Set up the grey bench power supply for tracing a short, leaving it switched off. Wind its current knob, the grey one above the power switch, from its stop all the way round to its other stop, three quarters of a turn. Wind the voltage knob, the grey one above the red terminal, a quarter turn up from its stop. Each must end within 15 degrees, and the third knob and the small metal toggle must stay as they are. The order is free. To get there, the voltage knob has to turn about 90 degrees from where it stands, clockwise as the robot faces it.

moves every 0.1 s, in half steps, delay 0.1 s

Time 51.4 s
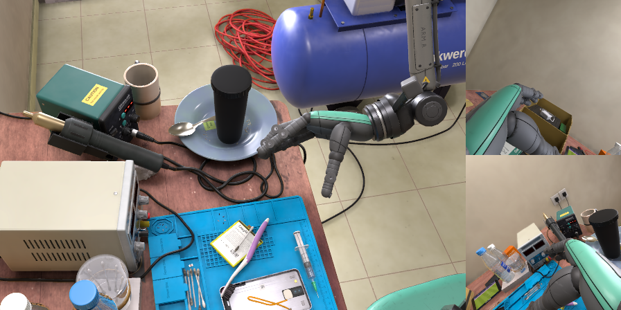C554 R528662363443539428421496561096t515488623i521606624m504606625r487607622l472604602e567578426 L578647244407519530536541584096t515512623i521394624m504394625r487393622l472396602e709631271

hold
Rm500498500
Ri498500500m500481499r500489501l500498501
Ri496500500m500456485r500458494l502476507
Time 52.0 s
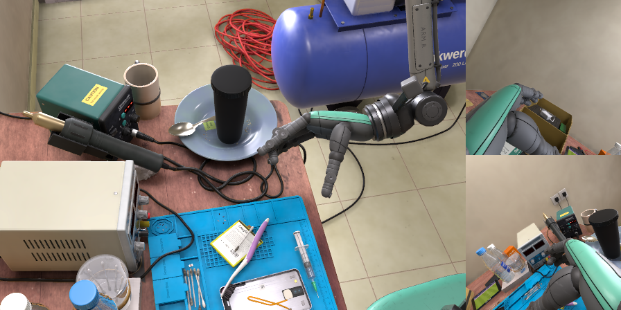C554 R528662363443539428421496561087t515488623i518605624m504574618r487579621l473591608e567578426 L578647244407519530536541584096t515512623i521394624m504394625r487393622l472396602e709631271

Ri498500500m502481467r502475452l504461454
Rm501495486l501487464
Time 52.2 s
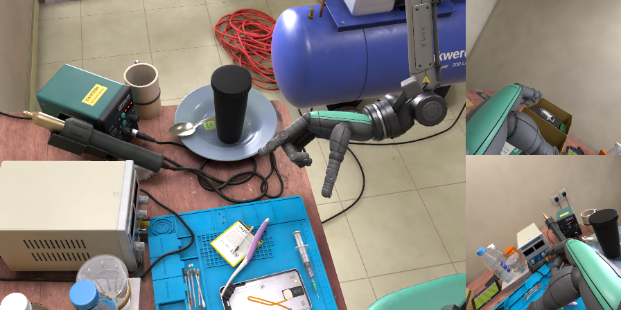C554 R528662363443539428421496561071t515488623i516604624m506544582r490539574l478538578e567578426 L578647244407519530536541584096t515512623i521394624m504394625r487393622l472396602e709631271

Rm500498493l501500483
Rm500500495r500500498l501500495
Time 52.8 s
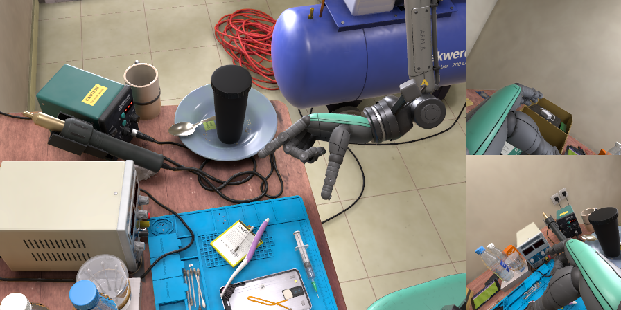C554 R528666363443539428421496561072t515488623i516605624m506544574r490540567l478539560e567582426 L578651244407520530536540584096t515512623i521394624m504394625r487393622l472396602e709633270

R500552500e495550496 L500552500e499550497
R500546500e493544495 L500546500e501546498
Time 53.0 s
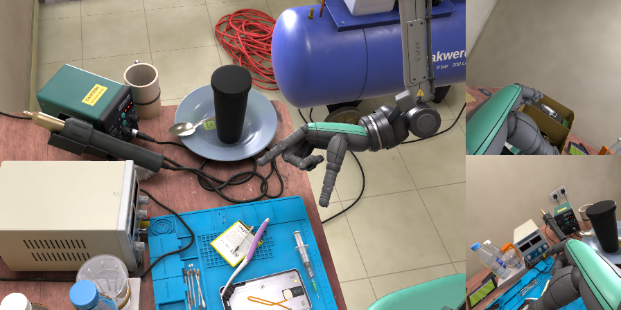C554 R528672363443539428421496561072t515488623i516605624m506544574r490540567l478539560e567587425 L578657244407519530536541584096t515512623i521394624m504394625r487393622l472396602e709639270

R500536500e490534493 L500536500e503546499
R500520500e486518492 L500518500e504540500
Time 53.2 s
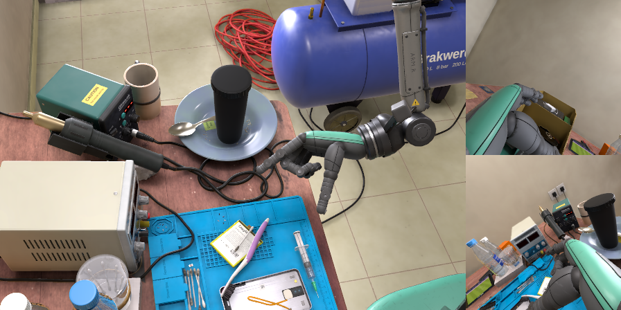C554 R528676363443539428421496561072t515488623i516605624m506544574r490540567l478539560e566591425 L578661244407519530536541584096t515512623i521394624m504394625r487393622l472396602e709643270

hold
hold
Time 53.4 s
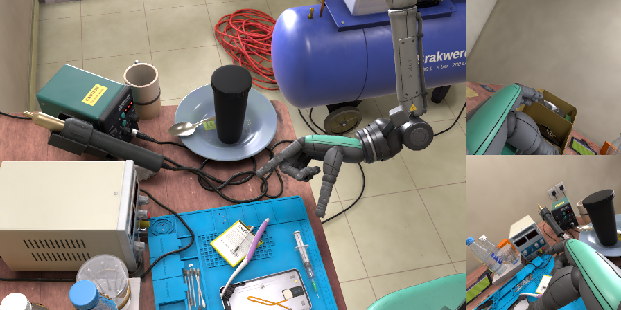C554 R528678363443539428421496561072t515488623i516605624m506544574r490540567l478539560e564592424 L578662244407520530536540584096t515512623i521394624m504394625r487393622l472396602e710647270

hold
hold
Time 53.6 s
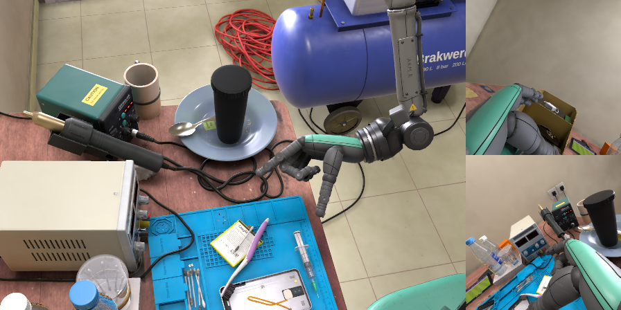C554 R528677363443539428421496561072t515488623i516605624m506544574r490540567l478539560e565592424 L578662244407519530536541584096t515512623i521394624m504394625r487393622l472396602e710646270

hold
R496500500504506500500t500505501i499495501
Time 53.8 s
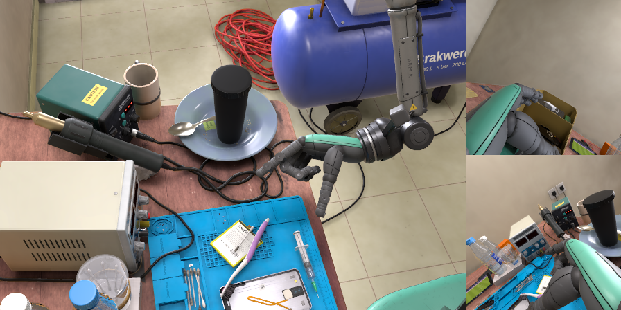C554 R528677364443539428421496561072t515488623i516605624m506544574r490540567l478539560e565592424 L578662244407519530536541584096t515512623i521394624m504394625r487393622l472396602e710646270

R489500500512516499500t500511501i499489501
R476502500521530496500t500511501i500489501
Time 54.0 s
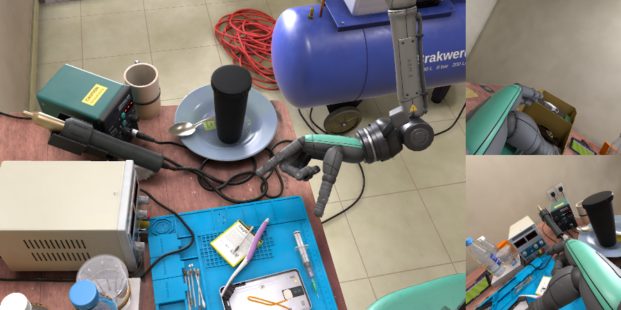C554 R527677364441541430422495563068t515490624i515602625m506544574r490540567l478539560e565592424 L578662244407519530536541584096t515512623i521394624m504394625r487393622l472396602e710646270

R465502500529542493500t500513500i500488500
R452502499531550490500t500512500i500487500
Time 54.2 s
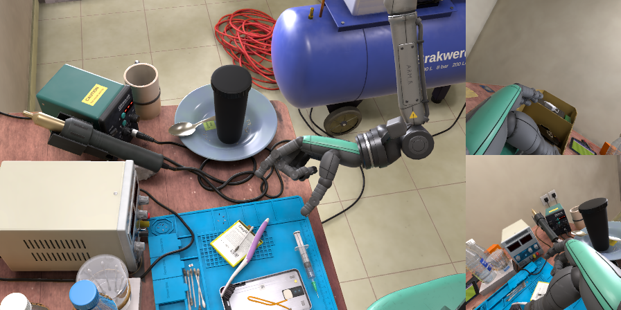C554 R523678364432549446433489574053t515500624i515593625m506544574r490540567l478539560e566596424 L578662244407519530536541584096t515512623i521394624m504394625r487393622l472396602e710646270

R447502496530552487500t500513500i500487500
R451502496521544487500t500514500i500487500e493548471
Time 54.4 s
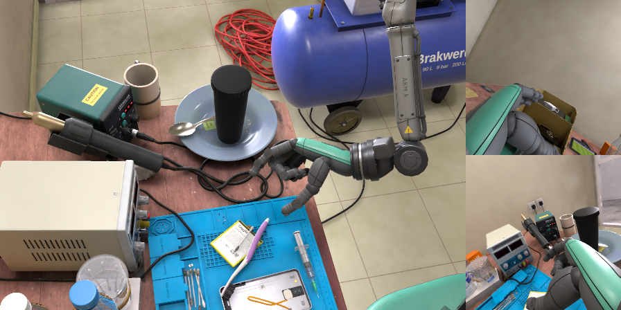C554 R519678365427555460444485581044t515506624i515586625m506544574r490540567l478539560e566599424 L578662244407519530536541584096t515512623i521394624m504394625r487393622l472396602e710646270

R460502496514534489500t500512500i500488500e471520457
R463498495510528491500t500510500i500488500e458500451
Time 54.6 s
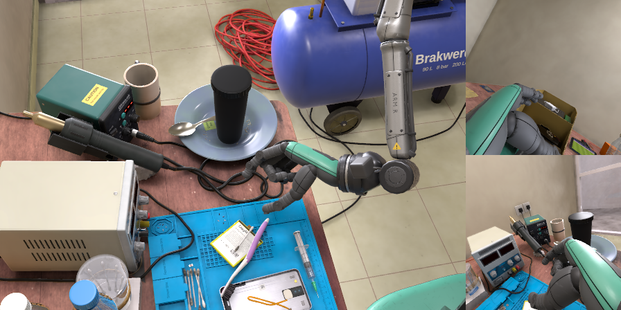C554 R514679365424560474455481588032t515514624i515578625m506544574r490540567l478539560e567605421 L578662244407519530536541584096t515512623i521394624m504394625r487393622l472396602e710646270

R458498492510530491500t500509500i500493500e458500446
R441498489507538494500t500508500i500495500e459510436
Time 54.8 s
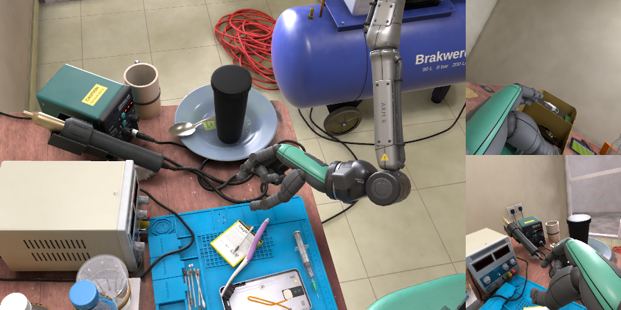C554 R510679365424563484464479591023t515520624i515571625m506544574r490540567l478539560e563605416 L578662244407519530536541584096t515512623i521394624m504394625r487393622l472396602e710646270

R426498485500544500500t500502500i500496500e463520425
R424500479491544516500t500503500i500497500e475536423
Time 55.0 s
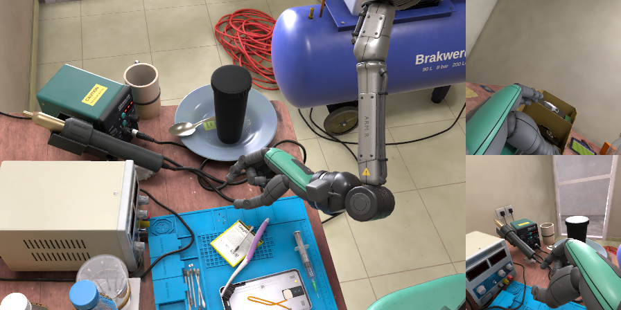C554 R504679364424565496477478595017t515525624i515569625m506544574r490540567l478539560e559606410 L578662244407519530536541584096t515512623i521394624m504394625r487393622l472396602e710646270

R435502478483540534500t500506499i500493499r500501499l501500499e491548426
R461510485480530546500t500501500i500499500l501500500
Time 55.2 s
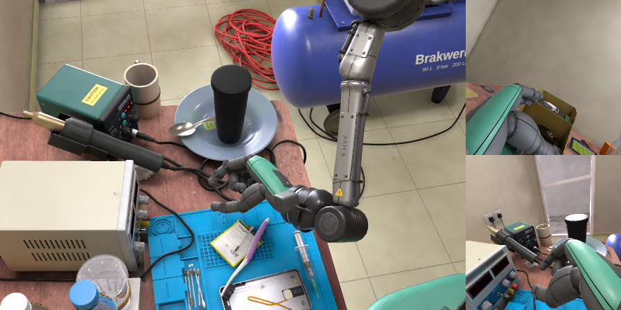C554 R494679362418556508497482598014t515526624i515566625m506544574r490540566l478539560e556612398 L578662244407520530536540584096t515512623i521394624m504394625r487393622l472396602e710646270

R481510489477520551500t500505499i500494499l500500499
R495510496483510543500t500498500i500502500l500500501
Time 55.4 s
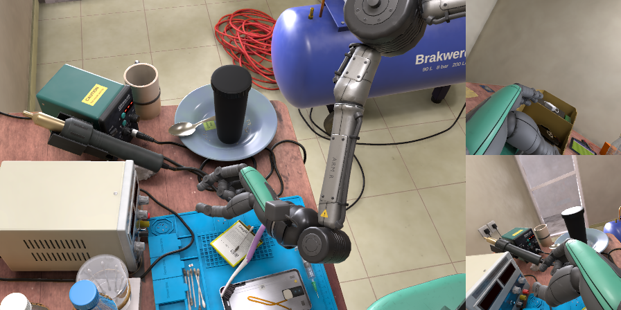C554 R492679361410542511507490599011t515528624i515565625m506544574r490540566l479539559e557616393 L578662244407519530536541584096t515512623i521394624m504394625r487393622l472396602e710646270

R501506498490504528500
R503502499494502513500
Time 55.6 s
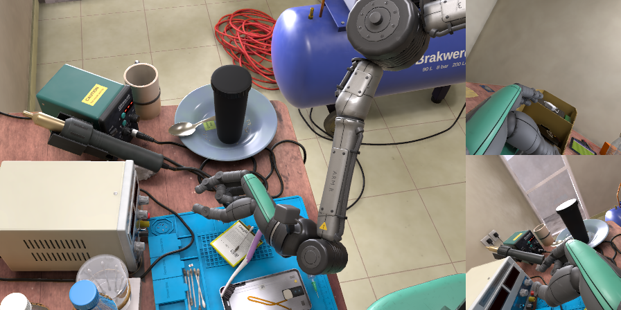C554 R491679360406533511510494599010t515528624i516564625m506544574r490541566l478539560e557618392 L578662244407519530536541584096t515512623i521394624m504394625r487393622l472396602e710646270

hold
hold
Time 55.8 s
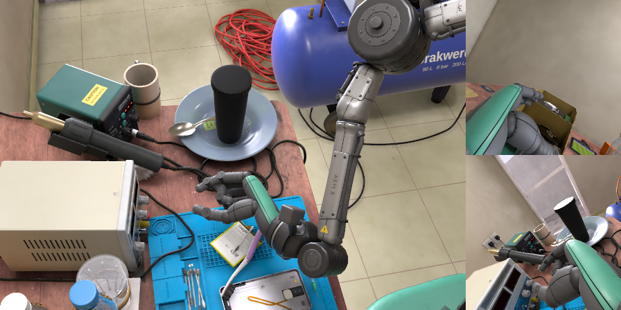C554 R492679360405530511511497599013t515527624i516566625m506544574r490541566l479539560e558619391 L578662244407519530536541584096t515512623i521394624m504394625r487393622l472396602e710646270

Rl500500499
R498502499
R492508494491500500500
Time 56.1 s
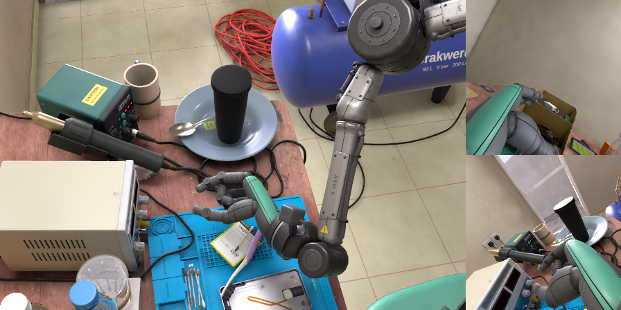C554 R492680360405530511510497599013t515527624i516566625m506544574r490541566l478539560e558619391 L578662244407519530536541584096t515512623i521394624m504394625r487393622l472396602e710646270

R483516488482500501500
R471528481469500501500
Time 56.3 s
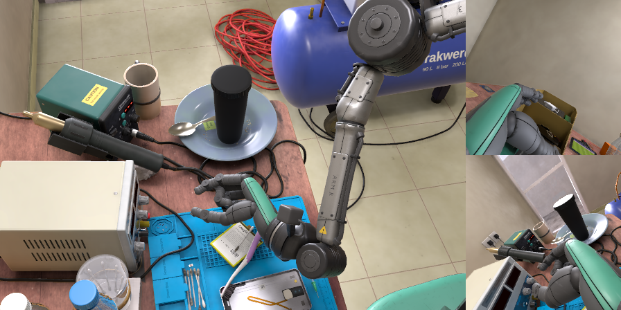C554 R491681360405531510510501599013t515527624i516566625m506544574r490541566l478539559e558619391 L578662244407519530536541584096t515512623i521394624m504394625r487393622l472396602e710646270

R461538474461500500500
R456542472454500499500
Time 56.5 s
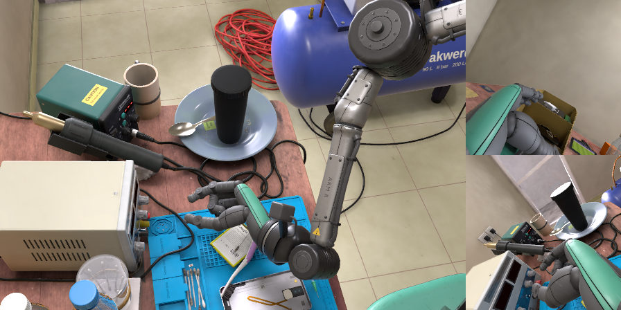C554 R486685356405531505510516598013t515526624i516566625m506544574r490541566l478539559e558621389 L578662244407519530536541584096t515512623i521394624m504394625r487393622l472396602e710646270

R457542470453500501500
R457542470452500500500
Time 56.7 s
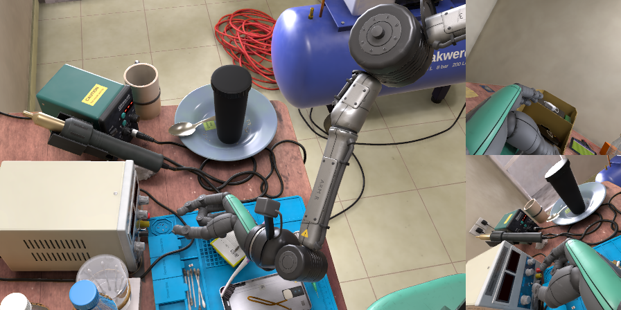C554 R482688354405532501511528595013t515526624i516566625m506544574r490541566l478539559e558621388 L578662244407519530536541584096t515512623i521394624m504394625r487393622l472396602e710646270

R458542471453500501500
R467532476462500501500
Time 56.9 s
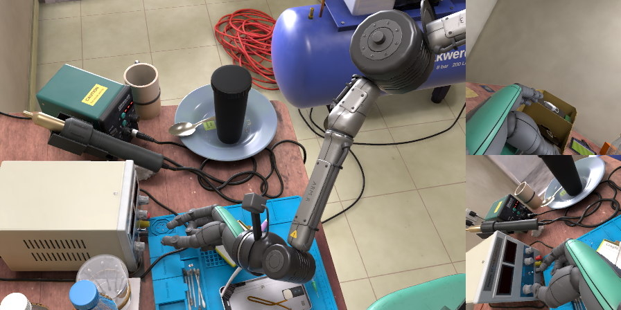C554 R478693351405531496511544589013t515526624i516566625m506544574r490541566l478539559e559622385 L578662244407519530536541584096t515512623i521394624m504394625r487393622l472396602e710646270

R477524483474500499500
R489512491486500498500
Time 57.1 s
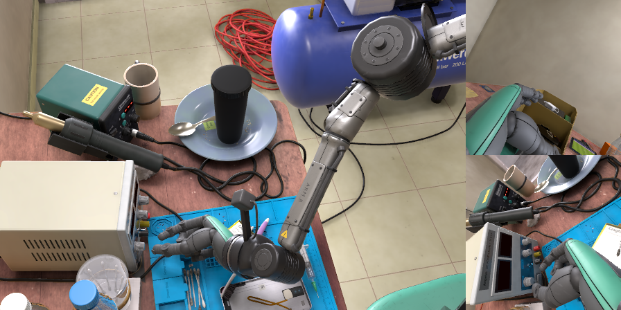C554 R474696348405530492511555583013t515526624i516566625m506544574r490541566l478539559e559624383 L578662244407519530536541584096t515512623i521394624m504394625r487393622l472396602e710646270

hold
R500500500
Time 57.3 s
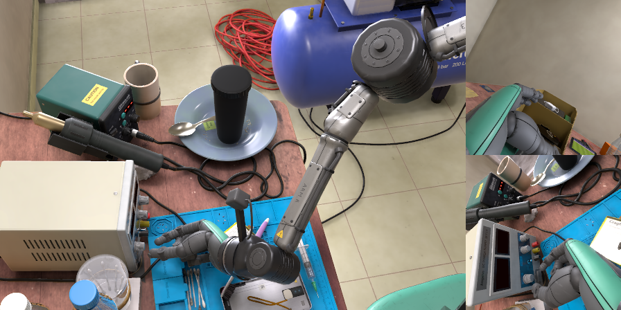C554 R474697347405530492511557581013t515526624i516566625m506544574r490541566l478539559e559624383 L578662244407519530536541584096t515512623i521394624m504394625r487393622l472396602e710646270

hold
hold
R490498502
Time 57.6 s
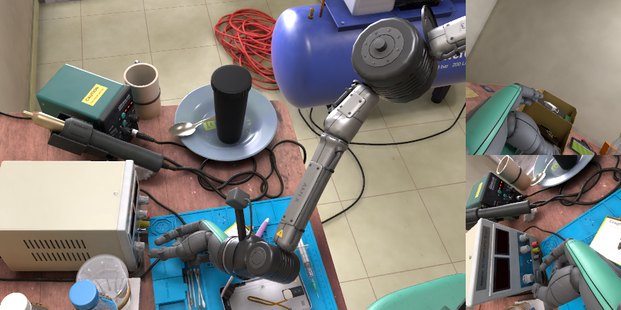C554 R474697347405530492511557581013t515526624i516566625m506544574r490541566l478539559e559624383 L578662244407519530536541584096t515512623i521394624m504394625r487393622l472396602e710646270

R481498503
R475500502
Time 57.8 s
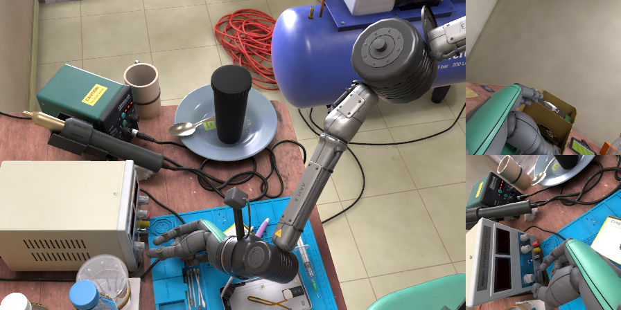C554 R472697348405530492511557581013t515526624i516566625m506544574r490541566l478539559e559624382 L578662244407519530536541584096t515512623i521394624m504394625r487393622l472396602e710646270

R478500501t500502500i500499500
R483500499499500502500t500504500i500497500
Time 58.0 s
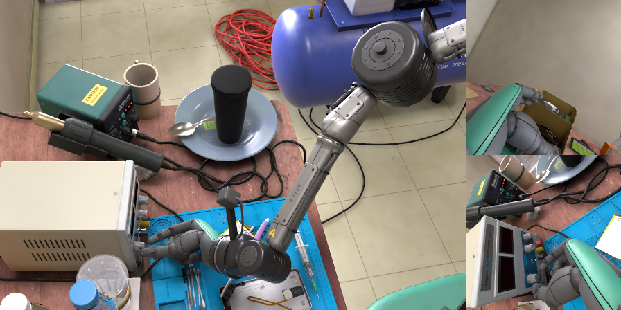C554 R470697348405530492511557581013t515527624i516566625m506544574r490541566l478539559e559624380 L578662244407519530536541584096t515512623i521394624m504394625r487393622l472396602e710646270

R490500498
Rt500503500i500497500
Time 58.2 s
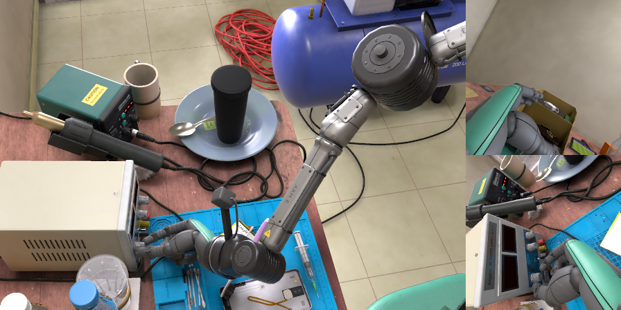C554 R468697347405530491511558581010t515529624i516565625m506544574r490541566l478539559e559624379 L578662244407519530536541584096t515512623i521394624m504394625r487393622l472396602e710646270

Rt500503500i500497500
R502498501498500499500i500497500
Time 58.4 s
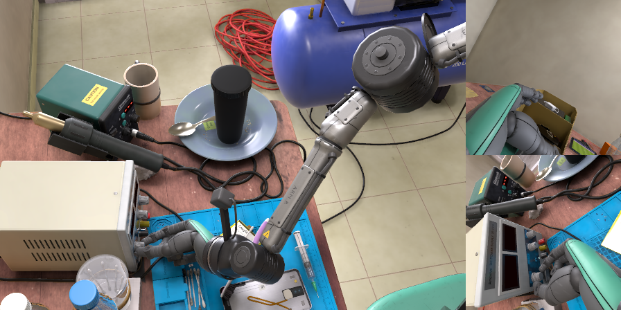C554 R468697347405529491510558581007t515531624i516563625m506544574r490541566l478539559e559624378 L578662244407519530536541584096t515512623i521394624m504394625r487393622l472396602e710646270

Rt500503500i500497500
R499500502t500503500i500497500
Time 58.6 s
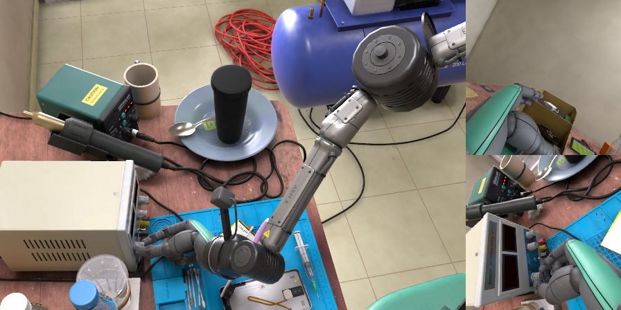C554 R468697347405530491511558581005t515532624i516561625m506544574r490541566l478539559e559624379 L578662244407519530536541584096t515512623i521394624m504394625r487393622l472396602e710646270

Rt500503500i500497500
R500500500497500501500t499499500i500496500
